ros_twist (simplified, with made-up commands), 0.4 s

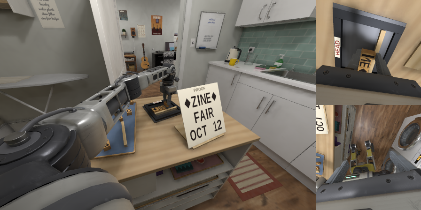R 300 -163 430, 0 0 -100, 0 -100 0, 110. L 572 449 68, 0 0 -100, -30 -95 0, 39. Base. Head 45 32. Camera 103 63 414, 60 60 -52, 71 -71 0

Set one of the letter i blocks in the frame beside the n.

right_twist: {linear: {x: 0.000, y: 0.000, z: 0.000}, angular: {x: 0.00, y: 0.00, z: 0.00}}
right_gripper: {position: 0.110}
left_twist: {linear: {x: -0.001, y: 0.000, z: -0.021}, angular: {x: 0.00, y: 0.00, z: 0.00}}
left_gripper: {position: 0.033}
cmd_vel: {linear: {x: 0.000, y: 0.000}, angular: {z: 0.000}}
head: {pan: 0.00, tilt: 0.00}
